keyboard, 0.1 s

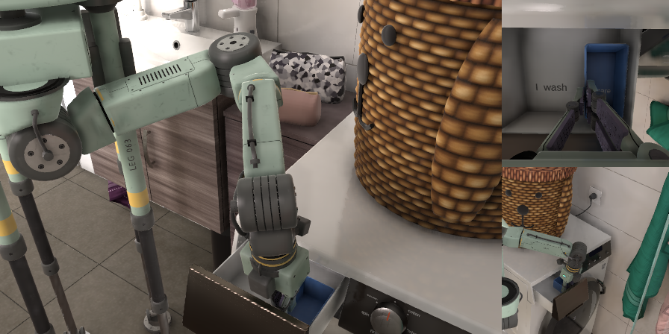R 42 598 494, 11 98 16, 82 0 -57, 2. Camera 1379, -1 56 83, 100 1 0

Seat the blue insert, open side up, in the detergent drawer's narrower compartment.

> z14
